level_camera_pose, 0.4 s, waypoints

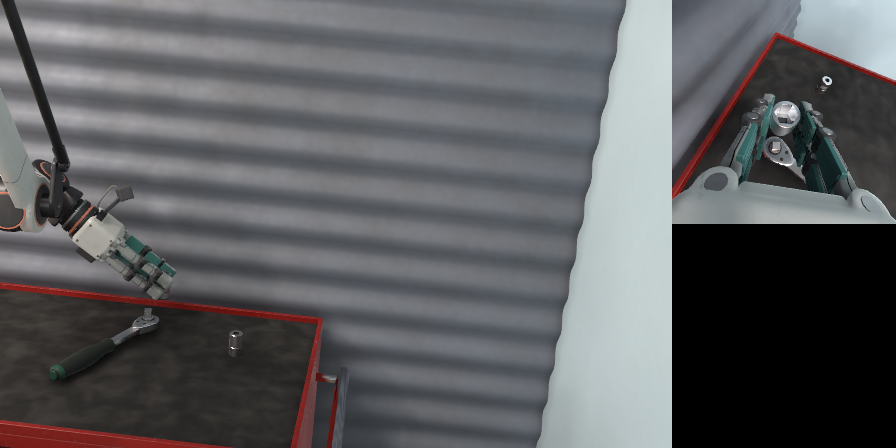R -276 489 1193, 78 62 9, 11 -1 -99, 33. Camera 588, 3 29 96, 100 -9 0
R431622548578562509511499401033

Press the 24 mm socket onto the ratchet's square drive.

R427625547578562511515499401000
